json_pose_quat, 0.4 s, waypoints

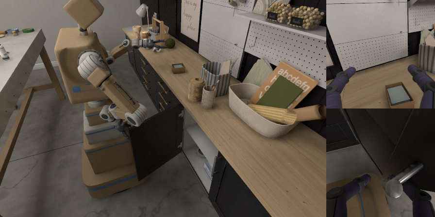R 163 -240 571, 50 -17 -85, -32 -95 0, 36, tips 0 -27 146, 0 26 147. L 603 290 945, 94 -34 -5, -34 -93 -10, 99, tips 0 60 147, 0 -56 148. Camera 76 -1112 1428, 26 75 -60, 94 -35 -3
{"right": {"position": [0.163, -0.240, 0.571], "rotation": [0.043, 0.949, -0.154, 0.272], "gripper": 0.036, "thumb": [0.000, -0.027, 0.146], "index": [0.000, 0.026, 0.147]}, "left": {"position": [0.603, 0.290, 0.945], "rotation": [0.085, 0.707, -0.160, 0.684], "gripper": 0.099, "thumb": [0.000, 0.060, 0.147], "index": [0.000, -0.056, 0.148]}}

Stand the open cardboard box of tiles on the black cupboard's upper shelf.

{"right": {"position": [0.137, -0.223, 0.586], "gripper": 0.035}, "left": {"position": [0.661, 0.289, 0.883], "rotation": [0.026, 0.824, -0.048, 0.564], "gripper": 0.110, "thumb": [0.000, 0.064, 0.146], "index": [0.000, -0.063, 0.147]}}
